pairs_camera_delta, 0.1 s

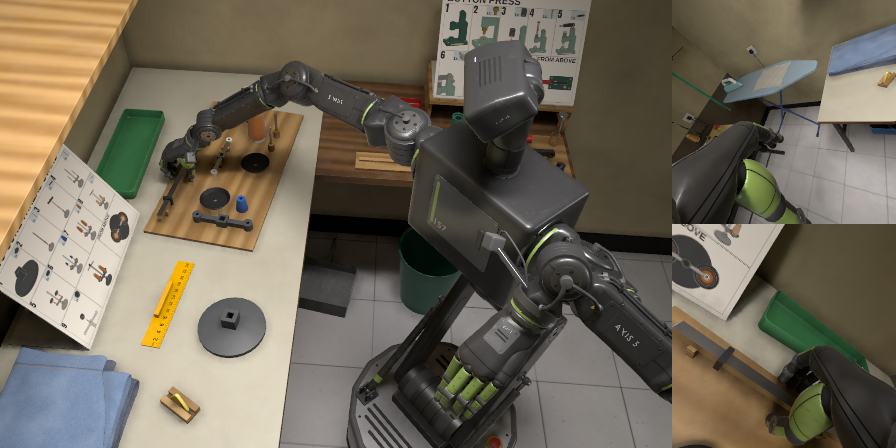R -434 -133 1798, -2 65 76, -98 -17 11, 40, tips 15 19 124, 21 74 125, 4 74 125, -12 75 122, -28 77 109. L 201 226 955, -2 65 76, 80 -45 41, 96, tips 15 12 123, 21 -106 124, 4 -106 125, -13 -107 122, -28 -104 102. Base. Camera 1311, 2 -66 -75

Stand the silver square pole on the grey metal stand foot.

R: position x=+0 y=-1 z=+0 rotation rx=+0.0 ry=+0.0 rz=+0.0 grip=-7 thumb thumb_x=+0 thumb_y=+6 thumb_z=+0 index index_x=+0 index_y=-4 index_z=+0 middle middle_x=+0 middle_y=-5 middle_z=+0 ring ring_x=+0 ring_y=-5 ring_z=+0 little little_x=+0 little_y=-5 little_z=+0 | L: position x=+0 y=+0 z=+0
